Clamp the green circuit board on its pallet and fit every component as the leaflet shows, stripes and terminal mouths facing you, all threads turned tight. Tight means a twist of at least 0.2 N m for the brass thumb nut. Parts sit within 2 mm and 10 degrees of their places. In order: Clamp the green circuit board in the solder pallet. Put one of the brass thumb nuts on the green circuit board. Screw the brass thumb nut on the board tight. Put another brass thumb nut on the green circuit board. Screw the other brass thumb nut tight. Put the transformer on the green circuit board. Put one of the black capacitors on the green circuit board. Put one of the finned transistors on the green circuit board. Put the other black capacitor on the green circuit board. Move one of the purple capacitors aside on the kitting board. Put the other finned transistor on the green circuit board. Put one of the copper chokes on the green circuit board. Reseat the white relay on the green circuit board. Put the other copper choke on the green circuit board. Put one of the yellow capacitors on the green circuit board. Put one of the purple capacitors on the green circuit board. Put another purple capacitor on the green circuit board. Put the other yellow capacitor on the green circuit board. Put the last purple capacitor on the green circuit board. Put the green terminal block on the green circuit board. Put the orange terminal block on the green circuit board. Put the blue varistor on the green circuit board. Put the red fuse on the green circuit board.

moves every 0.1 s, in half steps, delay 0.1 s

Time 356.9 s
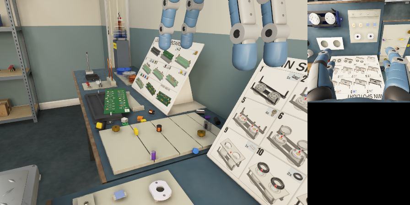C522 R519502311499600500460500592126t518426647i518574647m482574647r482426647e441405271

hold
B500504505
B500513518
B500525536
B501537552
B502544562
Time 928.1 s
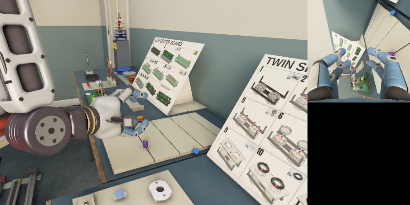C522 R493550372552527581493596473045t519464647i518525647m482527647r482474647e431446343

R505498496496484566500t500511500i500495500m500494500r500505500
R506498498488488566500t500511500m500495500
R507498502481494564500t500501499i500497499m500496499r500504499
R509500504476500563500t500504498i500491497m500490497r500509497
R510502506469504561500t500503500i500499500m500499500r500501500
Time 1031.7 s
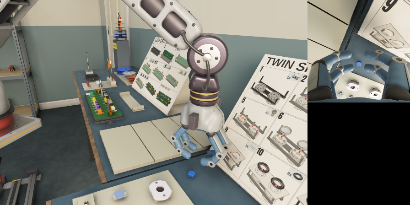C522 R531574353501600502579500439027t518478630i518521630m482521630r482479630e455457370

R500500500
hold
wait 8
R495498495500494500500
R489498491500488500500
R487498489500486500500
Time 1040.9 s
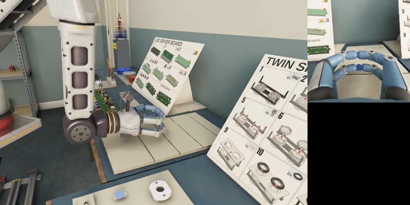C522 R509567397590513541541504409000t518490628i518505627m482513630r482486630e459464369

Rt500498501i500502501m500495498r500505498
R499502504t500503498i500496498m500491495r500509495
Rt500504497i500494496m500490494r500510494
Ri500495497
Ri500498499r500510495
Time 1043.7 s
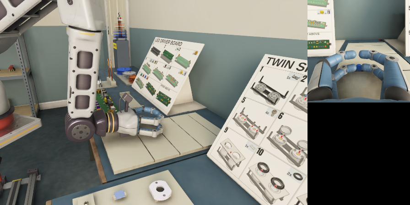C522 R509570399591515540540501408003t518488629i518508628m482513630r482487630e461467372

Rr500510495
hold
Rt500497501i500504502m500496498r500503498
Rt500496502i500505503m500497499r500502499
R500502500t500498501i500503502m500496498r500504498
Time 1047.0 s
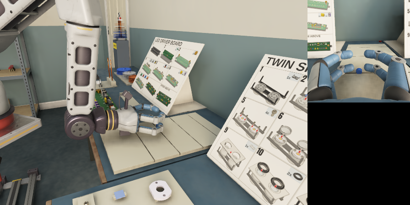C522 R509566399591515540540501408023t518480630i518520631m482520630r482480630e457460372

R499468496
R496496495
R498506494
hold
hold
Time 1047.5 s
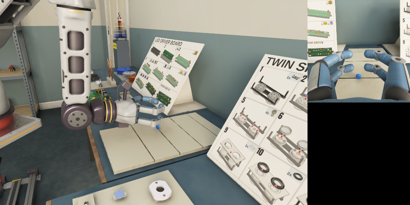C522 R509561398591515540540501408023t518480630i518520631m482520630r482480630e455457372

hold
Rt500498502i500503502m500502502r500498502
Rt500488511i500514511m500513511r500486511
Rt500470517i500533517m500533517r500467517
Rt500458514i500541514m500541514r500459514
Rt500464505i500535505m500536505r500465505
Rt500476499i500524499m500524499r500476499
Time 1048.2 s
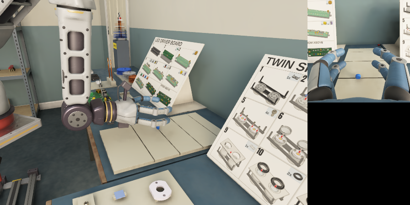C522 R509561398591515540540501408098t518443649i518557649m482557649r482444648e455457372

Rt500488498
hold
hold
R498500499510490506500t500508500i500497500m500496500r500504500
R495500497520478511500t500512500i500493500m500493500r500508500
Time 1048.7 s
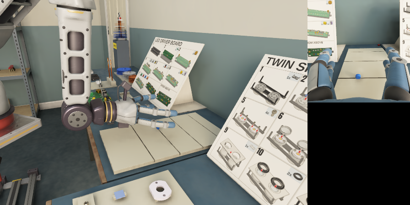C522 R509561398591515540540501408126t518426647i518574647m482574647r482426647e455457372

R495498495525462514500t500511500i500490500m500490500r500510500
R495500495524450518500t500508499i500490499m500490499r500510499
R495498489515442523500t500506500i500490500m500490500r500510500
R496498487500436523500t500505500i500490500m500490500r500510500
R500496485483432521500t500505500i500490500m500489500r500511500
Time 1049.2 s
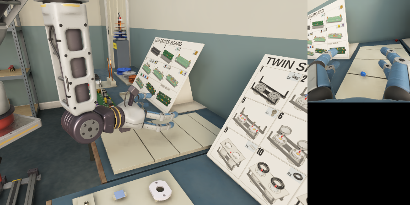C522 R507560397564517575571526434101t518442647i518559647m482558647r482442647e449456356

R502496487469432521500t500505500i500489500m500489500r500511500
R502494487455438519500t500506500i500489500m500489500r500511500
R504492491444444516500t500507500i500489500m500489500r500511500
R504490493437450514500t500508500i500489500m500488500r500512500
R505490496435454512500t500508500i500489500m500488500r500512500
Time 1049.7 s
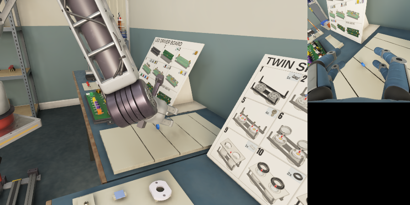C522 R506560394511555583593524472075t518452647i518542647m482541647r482459647e445449363

R506490498432458509500t500508500i500489500m500488500r500512500
R507488502429462506500t500508500i500488500m500488500r500512500
R505488505428464502500t500509500i500488500m500488500r500512500
R502490508429466497500t500510500i500488500m500488500r500512500
R501492510429466491500t500511500i500494500m500495500r500505500
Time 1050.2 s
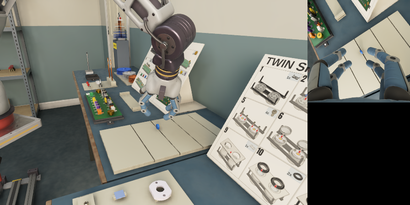C522 R507558393486591540598518492047t518463647i518527647m482525647r482475647e442442379

R499494511428464487500t500511500i500494500m500495500r500505500
R498498513431462482500t500511500
R498500513436460479500t500502499i500496499m500497499r500503499
R495502512444460479500t500505498i500490497m500491497r500508497
R493506512454462478500t500503500i500499500m500499500r500501500
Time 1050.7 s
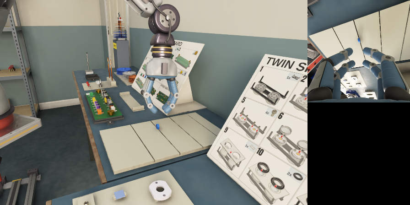C522 R508557393498597476598506517023t518479647i518518647m482517647r482483647e436436398

R494516508468470482500t500503499i500497499m500498499r500502499
R495528505480480489500t500506499i500493498m500493498r500507498
R496536501490490494500t500501501i500503501m500503501r500497501
R496536501t500501500i500499500m500499500r500501500
R499522498t500499501i500506502m500506502r500494502
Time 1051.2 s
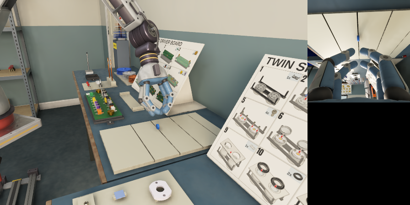C522 R507563395520587454592499539012t518484646i518512646m482512645r482488645e435437407

Ri500504501
hold
hold
hold
R500502500
hold
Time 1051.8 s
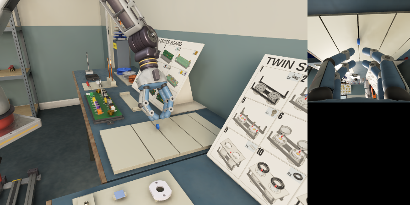C522 R507564395520587454592500539017t518483646i518517647m482516647r482483647e436438407

hold
hold
R500510500500498500500
R500522500
R500528500
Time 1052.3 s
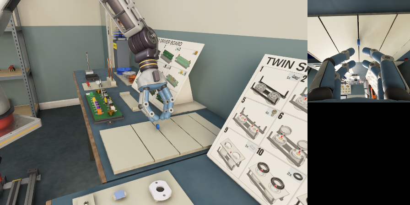C522 R507566395520587454592500540017t518483646i518517647m482516647r482483647e436438407

R500524500
R500518500
R500512500
R500508500
R500506500
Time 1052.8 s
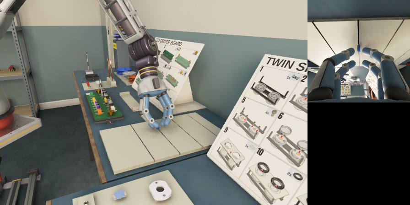C522 R507571395520587454592500540017t518483646i518517647m482516647r482483647e440441408

hold
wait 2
Rt500503500i500496500m500496500r500503500
Rt500505500i500495500m500495500r500505500
Rt500505500i500494500m500495500r500505500
Rt500505500i500494500m500495500r500505500
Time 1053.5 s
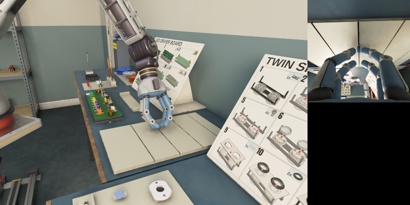C522 R507572395520587454592500540009t518488646i518512647m482512647r482487647e440441408

Rt500505500i500494500m500495500r500505500
Rt500505500i500494500m500495500r500505500
Rt500499500i500499499m500494500r500505500
Rt500503498i500494497m500496498r500503498
Rt500509496i500486494m500490495r500510495
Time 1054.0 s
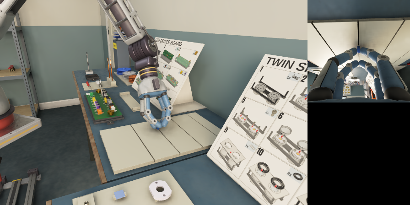C522 R507571395520587454592500540004t518490647i518510647m482506647r482493647e440441408

Rt500515493i500479490m500483490r500517490
R498486501t500516492i500477488m500481489r500520489
R499462502r500519490
R485442515
R462434536
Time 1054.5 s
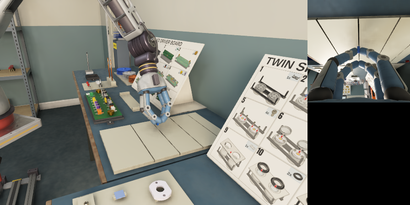C522 R506565396520587454592500540001t518491646i518509647m482505645r482494645e435437408

R435446558
R417474575
R410494584
R406500587501500502500
R404500588
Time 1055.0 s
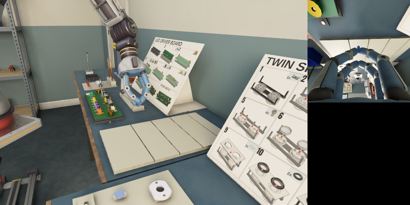C522 R485557415521586454592499540001t518491646i518509647m482505645r482494645e420429416

R404502588
R404502588
R404502588
R404502588501500502500
R405502589
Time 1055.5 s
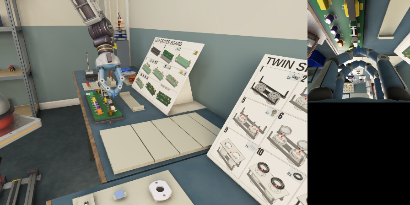C522 R459557437521586454591500540001t518491646i518509647m482505645r482494645e407427426

R410502584
R416504578
R428514568
R443528554
R464538535
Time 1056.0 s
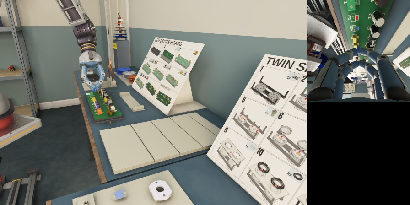C522 R439560456521586454591500540001t518491646i518509647m482505645r482494645e399429437

R484540517
R495532504
R500516500
hold
hold
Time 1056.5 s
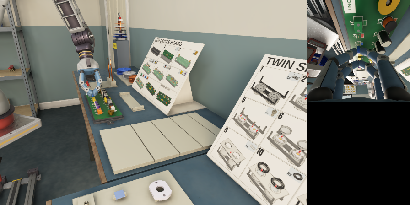C522 R437567458520586454592500540001t518491646i518509647m482505645r482494645e400432443

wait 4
R500502500
R500506500
R501506502
R501506502
R498506501
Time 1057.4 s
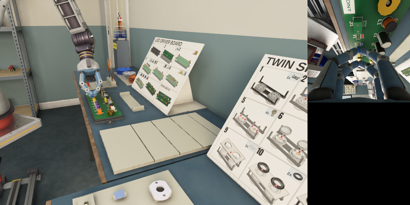C522 R437567458520587454592500540001t518491646i518509647m482505645r482494645e400433443

R500506500
R500506500
R500506500
R500506500
R500506500
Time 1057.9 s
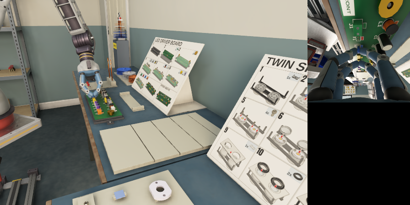C522 R436569458520586454592500540001t518491646i518509647m482505645r482494645e401434444

R500506500
hold
R500500500
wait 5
Rt500512494i500482491m500485492r500515492
Rt500505498i500493497m500494497r500506497
Rt500499500i500500501m500501500r500499500
Ri500501500
Rt500499500
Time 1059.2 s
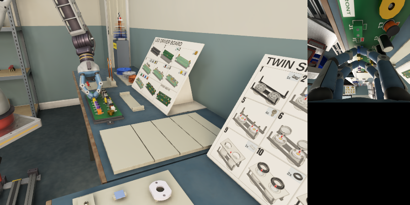C522 R436570458520587454592500540005t518490647i518511647m482507646r482492646e401434445

Ri500500499m500500499r500499500
Rt500498500i500502500m500502500r500498500
Rt500495499i500505499m500506500r500495500
Rt500495500m500507501r500495501
Rt500498500i500503500r500495501
hold
R500494500m500502500
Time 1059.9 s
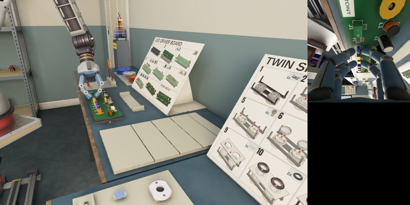C522 R436570458520587454592500540014t518485646i518515646m482513646r482487646e401434445

R500486500
R500476500m500501500
R500470500
R500478500
hold
